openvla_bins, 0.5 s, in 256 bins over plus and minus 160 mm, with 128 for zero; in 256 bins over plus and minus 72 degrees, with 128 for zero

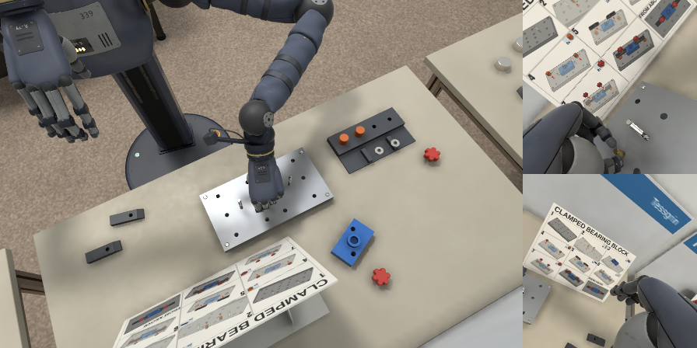R -273 -114 529, 5 41 91, 26 87 -41, 96, tips 15 -12 123, 21 106 124, 4 106 125, -13 107 122, -28 104 102. L -3 68 823, 6 46 88, -11 -88 47, 3, tips 16 -35 124, 16 -61 125, 7 -45 63, -10 -43 56, -22 -42 51. Base. Camera 825, -5 -41 -91

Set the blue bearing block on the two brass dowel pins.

128 128 128 128 128 128 255 128 128 128 128 128 128 128 128 128 128 128 128 128 128 128 175 137 99 129 118 108 28 127 132 128 127 126 128 127 129 135 128 129 132 129 130 134 128 128 128
